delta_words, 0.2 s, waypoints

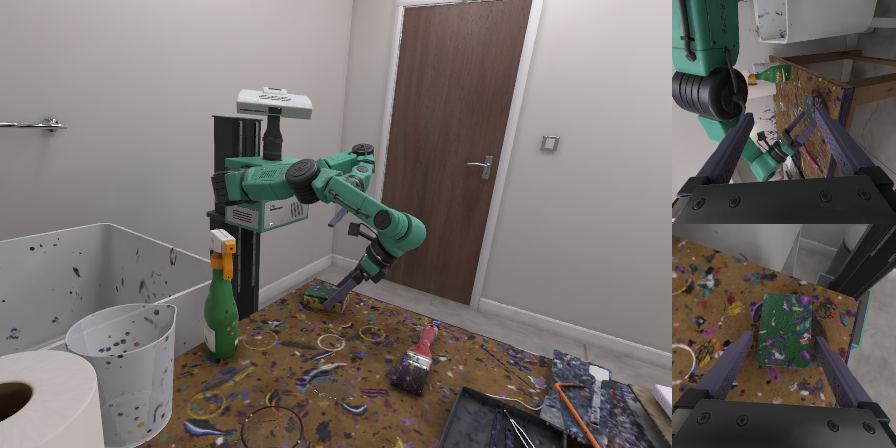R 30 390 763, -60 79 16, 27 0 96, 80. L 8 244 994, -39 31 -87, 13 95 28, 80. Camera 418, 2 27 96, 100 -8 0

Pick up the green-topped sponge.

R down 3 cw 1 L right 0 tipaway 1
